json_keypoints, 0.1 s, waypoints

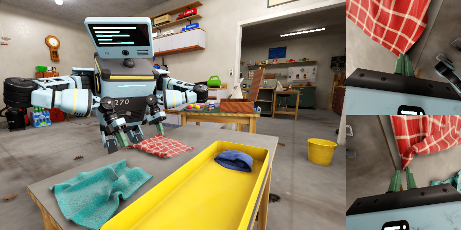R 401 -136 23, 35 24 -91, 86 30 41, 16. L 339 106 19, 42 6 -90, -84 -34 -42, 2. Base. Camera 1165 -348 302, -83 54 -18, 55 84 -2
{"right": {"points": [360.0, -165.0, 132.2, 385.9, -141.6, 16.0, 416.9, -130.9, 30.6]}, "left": {"points": [287.6, 99.0, 127.0, 329.4, 102.1, 14.0, 347.7, 109.6, 23.1]}, "base": [0.0, 0.0, 0.000]}

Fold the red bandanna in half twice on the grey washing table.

{"right": {"points": [359.9, -164.9, 134.3, 385.9, -141.6, 18.1, 416.9, -130.9, 32.7]}, "left": {"points": [286.9, 99.1, 126.9, 330.4, 102.4, 14.7, 347.2, 109.3, 23.2]}, "base": [0.0, 0.1, 0.000]}
